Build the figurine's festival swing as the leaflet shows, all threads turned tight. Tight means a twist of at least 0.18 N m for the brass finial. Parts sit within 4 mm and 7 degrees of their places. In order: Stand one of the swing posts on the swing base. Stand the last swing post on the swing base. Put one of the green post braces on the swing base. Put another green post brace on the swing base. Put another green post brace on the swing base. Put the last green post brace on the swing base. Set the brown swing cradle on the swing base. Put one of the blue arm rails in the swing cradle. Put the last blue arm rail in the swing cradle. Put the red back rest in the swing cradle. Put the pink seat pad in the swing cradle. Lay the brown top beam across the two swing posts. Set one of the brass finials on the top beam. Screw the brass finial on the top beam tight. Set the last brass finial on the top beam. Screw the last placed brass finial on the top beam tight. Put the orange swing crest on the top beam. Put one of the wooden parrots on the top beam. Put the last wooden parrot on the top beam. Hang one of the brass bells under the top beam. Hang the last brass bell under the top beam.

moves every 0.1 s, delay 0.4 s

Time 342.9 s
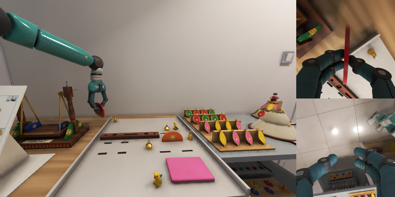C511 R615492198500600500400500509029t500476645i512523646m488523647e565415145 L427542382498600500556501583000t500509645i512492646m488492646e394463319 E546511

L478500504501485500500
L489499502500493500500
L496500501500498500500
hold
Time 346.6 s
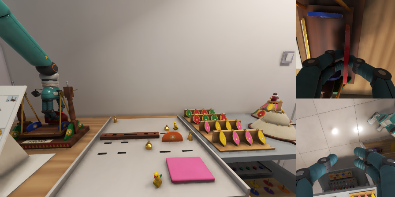C511 R615492198500600500400500509029t500476645i512523646m488523647e565415145 L383549368503600499494501600000t500509645i512492646m488492646e393445311 E546511

hold
hold
Lt500480489
Lt500490495i500509496m500509496
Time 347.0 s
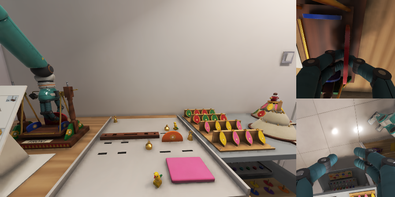C511 R615492198500600500400500509029t500476645i512523646m488523647e565415145 L382551368509600499494501600000t500509645i512492646m488492646e392447311 E546511

Lt500501500i500499500m500499500
Lt500502500i500498500m500498500
Lt500502500i500497500m500497500
Lt500503500i500497500m500497500
Lt500507500i500492500m500492500
Lt500506500
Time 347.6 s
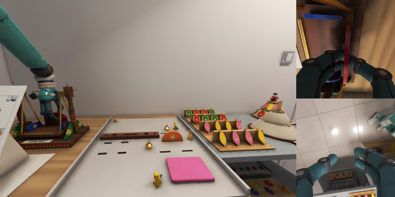C511 R615492198500600500400500509029t500476645i512523646m488523647e565415145 L382551368509600499494501600003t500511645i512491647m488491647e392447311 E546511

hold
hold
hold
hold
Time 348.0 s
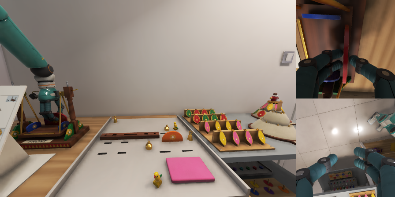C511 R615492198500600500400500509029t500476645i512523646m488523647e565415145 L382551368509600499494501600013t500516645i512486647m488486647e392447311 E546511

hold
L500494500
L500485500
L501475500
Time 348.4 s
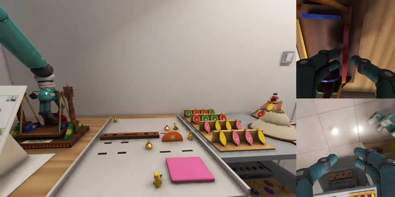C511 R615492198500600500400500509029t500476645i512523646m488523647e565415145 L382551368509600499494501600020t500519645i512482647m488482647e392447311 E546511

L503468499t500501500i500499500m500499500
L509468508t500509500i500491500m500491500
L519473520t500518500i500483500m500483500
L527482533t500524500i500476500m500476500
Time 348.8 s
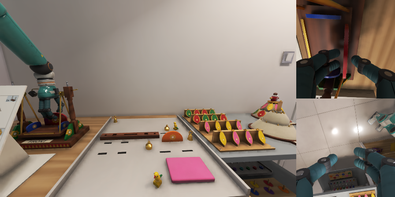C511 R615492198500600500400500509029t500476645i512523646m488523647e565415145 L382546368509600499494501600020t500519645i512482647m488482647e392445310 E546511

L531489540t500525500i500474500m500474500
L537494534
L545495521
L553496510
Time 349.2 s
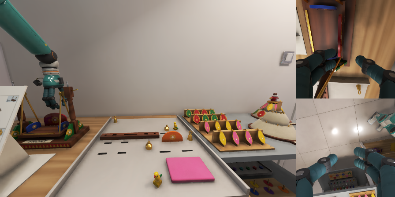C511 R615492198500600500400500509029t500476645i512523646m488523647e565415145 L387534374509600499494501600042t500531646i512471647m488471647e394440309 E546511

L556497504501501501500
L557498502
L556498501500500501500
L556499501500500501500e508532517
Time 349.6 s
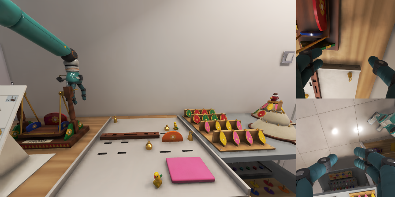C511 R615492198500600500400500509029t500476645i512523646m488523647e565415144 L404531386509600499494502600084t500551646i512450647m488450647e393451314 E546511

L556498501
L556499498500500501500
L555501494500500501500
L554502489
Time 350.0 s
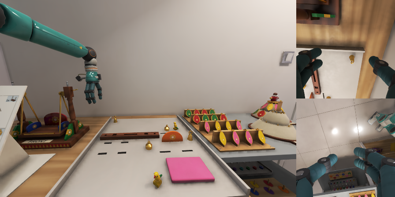C511 R615492198500600500400500509029t500476645i512523646m488523647e565415145 L428530386507600499494501600085t500552646i512449647m488449647e393460318 E546511

L552503484500500501500
L550506477
L547508472500501501500
L543510467
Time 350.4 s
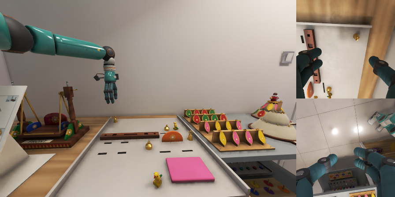C511 R615492198500600500400500509029t500476645i512523646m488523647e565415145 L452529385506600500495501600085t500552646i512449647m488449647e401473326 E546511

L540510463
L538511461500500500500
L538511461
L538512460499500501500
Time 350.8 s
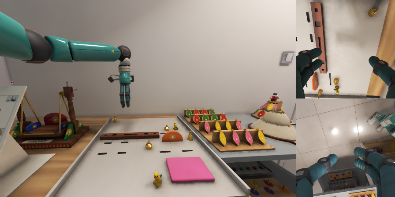C511 R615492198500600500400500509029t500476645i512523646m488523647e565415145 L473532375504600500495500600085t500552646i512449647m488449647e410479330 E546511

L537512460
L537512460
L537512460500500501500
L537511460
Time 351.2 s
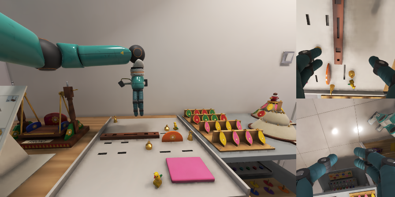C511 R615492198500600500400500509029t500476645i512523646m488523647e565415145 L490537358504600500495500600085t500552646i512449647m488449647e416484333 E546511

L537511460
L537512460500501500500
L537512460
L536511462500500501500
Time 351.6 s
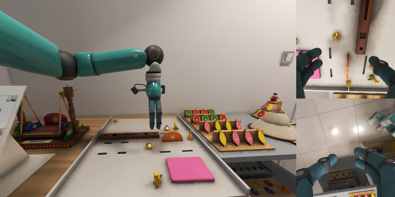C511 R615492198500600500400500509029t500476645i512523646m488523647e565415145 L506542341502600500495500600085t500552646i512449647m488449647e429492335 E546511

L534510464
L527508471
L519506480e522503495
L510503489e512497498
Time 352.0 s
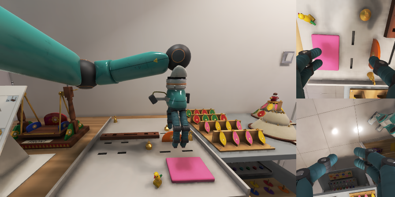C511 R615492198500600500400500509029t500476645i512523646m488523647e565415145 L522547324501600500496500600085t500552646i512449647m488449647e445499334 E546511

L504501495
hold
hold
L500502501
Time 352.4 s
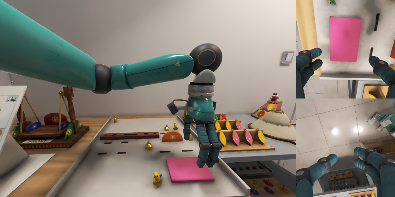C511 R615492198500600500400500509029t500476645i512523646m488523647e565415145 L532550312500600500496500600086t500552646i512449647m488449647e459503332 E546511

L499508501500501500500
L499516501
L499522500
L500525500
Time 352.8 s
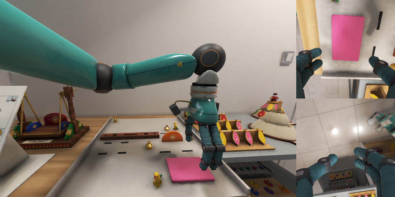C511 R615492198500600500400500509029t500476645i512523646m488523647e565415145 L533550312501600500496500600086t500552646i512449647m488449647e461502331 E546511

L500523500
L500518500
L499514500
L500510500
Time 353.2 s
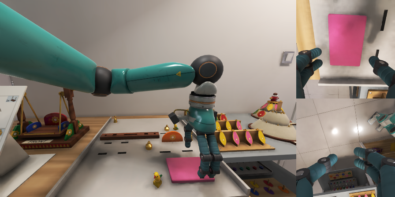C511 R615492198500600500400500509029t500476645i512523646m488523647e565415145 L532557312500600500497500600086t500552646i512449647m488449647e460505331 E546511

L500505500
hold
hold
L500502500
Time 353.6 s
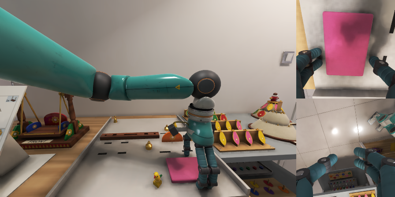C511 R615492198500600500400500509029t500476645i512523646m488523647e565415145 L532565312500600500497500600086t500552646i512449647m488449647e459509329 E546511

L500501500
Lt500489500i500508500m500508500
Lt500488500i500512500m500512500
Li500512500
Lt500501500i500499500m500499500
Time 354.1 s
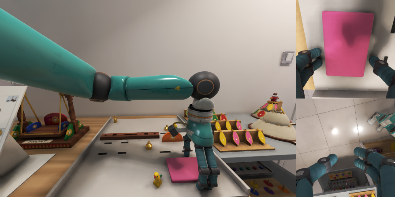C511 R615492198500600500400500509029t500476645i512523646m488523647e565415145 L532565312501600499497501600086t500552646i512449647m488449647e459509329 E546511

Lt500498500i500501500m500501500
Lt500494499i500503500m500504500
Lt500493499i500504500
Lt500491499i500508500m500508500
Lt500491500i500509500m500509500
